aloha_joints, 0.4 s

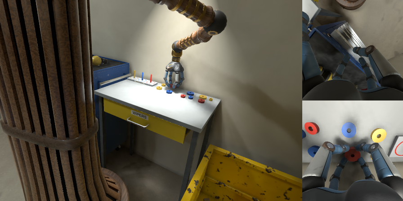R joints 56 75 -112 88 74 -68 9, 675 -367 903, 0 0 -100, 87 50 0, 46, tips 0 -28 178, 27 -1 179, 0 38 179, -39 -1 179. L joints 86 78 -115 141 63 -84 51, 398 338 1033, 0 0 -100, -99 14 0, 20, tips 0 14 179, 140 0 161, 0 -26 179, -45 0 179. Torso joints 510. Base. Camera -623 -560 1342, 88 24 -41, 30 -95 8
[1.494, 1.354, -2.003, 2.453, 1.094, -1.475, 0.891, 0.10, 0.000, 0.014, 0.179, 0.140, 0.000, 0.161, 0.000, -0.026, 0.179, -0.045, 0.000, 0.179, 0.974, 1.301, -1.963, 1.543, 1.289, -1.185, 0.154, 0.24, 0.000, -0.028, 0.178, 0.027, -0.001, 0.179, 0.000, 0.038, 0.179, -0.039, -0.001, 0.179, 0.510, 0.000, 0.000, 0.000]

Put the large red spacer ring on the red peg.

[1.494, 1.354, -2.003, 2.453, 1.095, -1.475, 0.891, 0.10, 0.000, 0.014, 0.179, 0.140, 0.000, 0.161, 0.000, -0.025, 0.179, -0.045, 0.000, 0.180, 0.965, 1.351, -1.934, 1.613, 1.319, -1.227, 0.208, 0.16, 0.000, -0.020, 0.174, 0.011, 0.001, 0.172, 0.000, 0.023, 0.173, -0.024, 0.000, 0.173, 0.510, 0.000, 0.000, 0.000]
